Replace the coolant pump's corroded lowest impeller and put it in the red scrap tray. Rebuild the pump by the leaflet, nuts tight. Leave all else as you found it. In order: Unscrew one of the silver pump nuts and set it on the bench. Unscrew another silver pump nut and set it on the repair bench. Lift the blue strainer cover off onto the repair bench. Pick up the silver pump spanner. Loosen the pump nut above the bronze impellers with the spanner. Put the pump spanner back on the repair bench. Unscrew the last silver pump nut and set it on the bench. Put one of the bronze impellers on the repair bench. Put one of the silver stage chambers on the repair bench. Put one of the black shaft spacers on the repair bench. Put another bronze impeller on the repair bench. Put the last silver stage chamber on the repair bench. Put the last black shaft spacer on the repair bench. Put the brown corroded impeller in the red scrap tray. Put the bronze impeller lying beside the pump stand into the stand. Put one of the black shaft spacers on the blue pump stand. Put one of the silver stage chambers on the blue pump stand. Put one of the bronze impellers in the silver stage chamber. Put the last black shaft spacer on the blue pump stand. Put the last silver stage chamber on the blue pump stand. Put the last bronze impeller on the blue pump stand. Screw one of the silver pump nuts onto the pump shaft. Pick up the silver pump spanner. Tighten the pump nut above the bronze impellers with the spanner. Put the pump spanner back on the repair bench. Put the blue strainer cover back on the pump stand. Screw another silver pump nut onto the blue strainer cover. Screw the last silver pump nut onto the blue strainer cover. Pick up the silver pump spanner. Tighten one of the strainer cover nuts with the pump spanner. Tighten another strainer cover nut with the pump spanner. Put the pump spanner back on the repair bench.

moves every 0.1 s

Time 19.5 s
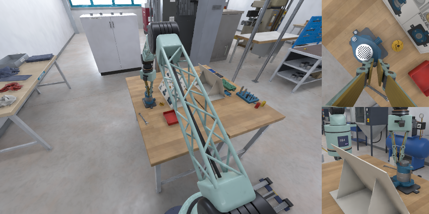C541 R471675499500600500592500460012e501533401

R499501499499473500500
R499501499499483500500
hold
R499501499500499500510
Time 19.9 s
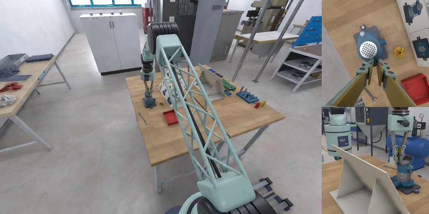C541 R471675499500600500598500481012e501533401

R499501499500500500505
hold
hold
hold
hold
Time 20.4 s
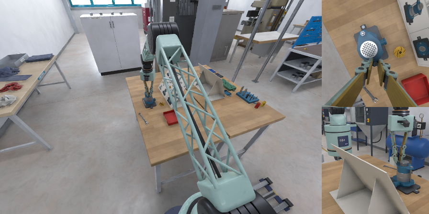C541 R471676499500600500598500481018e501533401

R500491500
R500483500500501500500
R501484500500505500500
R500494500500510500500
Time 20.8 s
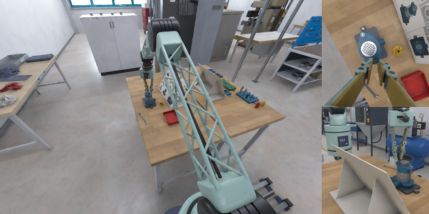C541 R471670499500600500597500476018e501530399

R500500500500521500500
R500500500500531500500
R500499500500537500500
R500501501500540500500
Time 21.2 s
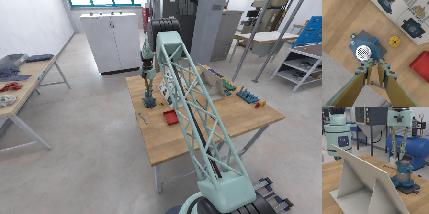C541 R471670499500600500579500439018e501530399

R500500500500540500500
R500500500500540500500
R500500500500540500500
R500500500500540500500
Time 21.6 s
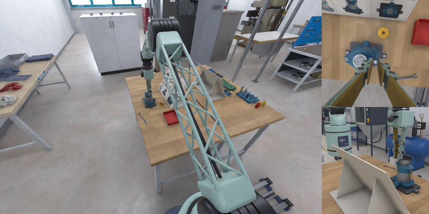C541 R471670499500600500529500404018e501530399

R500500500500540500500
R500501500500540500500
R500500500500540500500
R500500500500540500500
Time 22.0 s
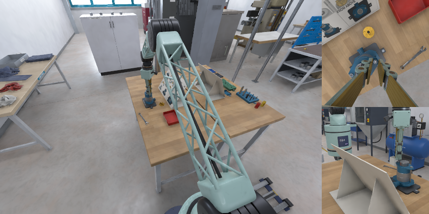C541 R471670499500600500461500408018e501530399

R500500500500540500500
R500500500500540500500
R500500500500540500500
R500500500500540500500
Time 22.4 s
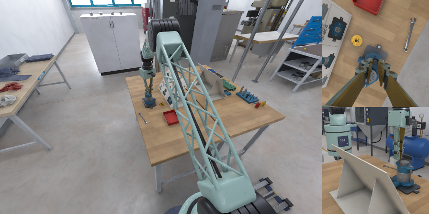C541 R471670499500600500419500442018e501530399

R500500500500540500500
R500500500500540500500
R500500500500540500500
R500500500500540500500
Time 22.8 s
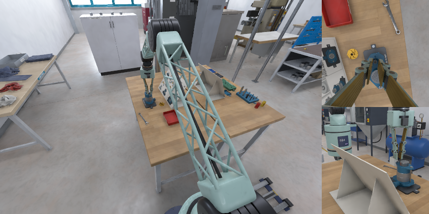C541 R471670499500600500400500508018e501530399

R500500500500540500500
R500500500500540500500
R500500500500540500500
R500500500500540500500
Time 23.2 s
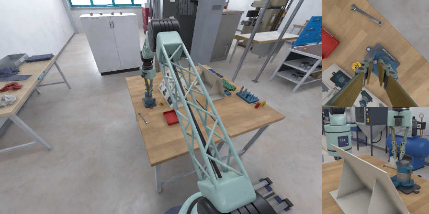C541 R471670499500600500424500565018e501530399

R500500500500540500500
R500500500500540500500
R500500500500540500500
R500500500500540500500
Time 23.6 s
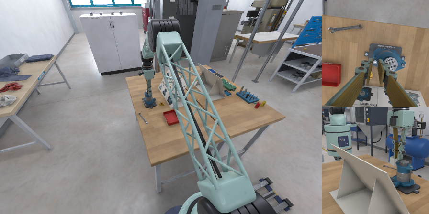C541 R471670499500600500476500597018e501530399

R500500500500540500500
R500500500500540500500
R500500500500540500500
R500500500500538500500
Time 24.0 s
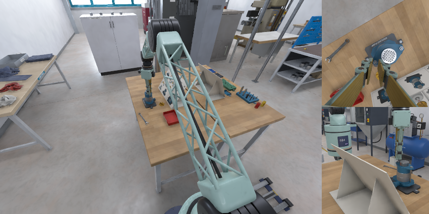C541 R471670499500600500530500596018e501530400

R500501500500535500500
R500502500500526500500
R500505500500515500500
R500510500500506500500
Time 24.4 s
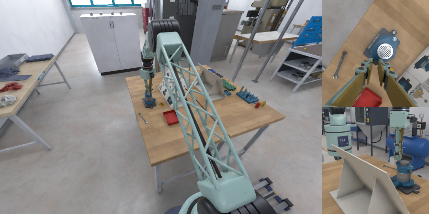C541 R471672499500600500565500576018e501531400

R500515500500502500500
R500513500
R500506500501499500491
hold
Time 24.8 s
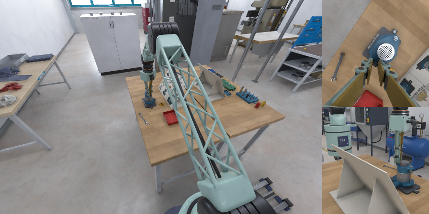C541 R471676499500600500566500575018e501533401

R500500500500500500500
hold
hold
R500500500500500500495
R500500500500500500504
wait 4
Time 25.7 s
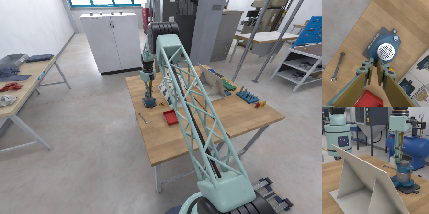C541 R471676499500600500566500575012e501533401

R500500500500491500500
R500500500500480500500
R500500500500471500500
R500500500500464500500
